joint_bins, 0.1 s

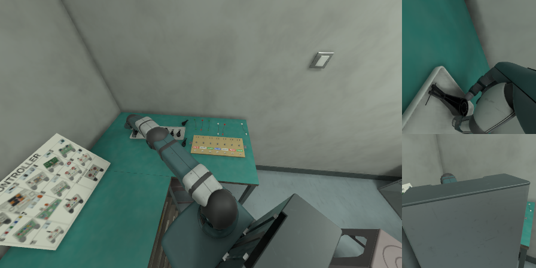R joints -4 75 39 20 -42, 876 43 29, 28 -38 -88, 81 59 0, 19, tips 15 23 124, 15 70 126, 7 43 74. Torso joints 618. Base. Head -40 47. Camera 2 122 750, 53 -44 -73, -64 -77 0

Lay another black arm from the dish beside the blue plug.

128 127 130 127 128 36 128 130 129 128 126 128 128 128 128 128 128 128 128 128 128
